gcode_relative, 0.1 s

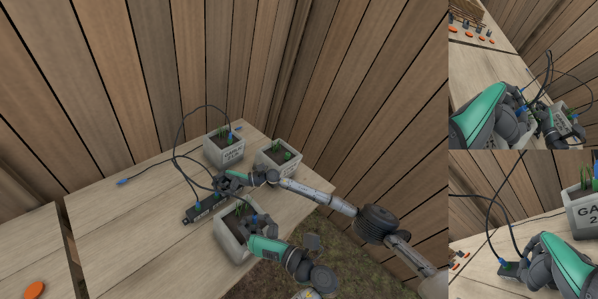R 726 -77 82, 1 91 -41, 100 -1 1, 0, tips 18 40 106, 19 57 108, 6 45 63, -10 43 56, -22 42 51. L 541 -74 190, 80 -53 -29, -49 -85 19, 2, tips 18 -34 106, 20 -58 107, 7 -46 62, -10 -43 55, -22 -42 50. Base. Camera 393 186 722, 54 -47 -70, -62 -78 5

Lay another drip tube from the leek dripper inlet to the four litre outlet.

T2 G91 G1 X0.0 Y0.2 Z-1.6 A0.0 B0.0 C0.0 S0.1
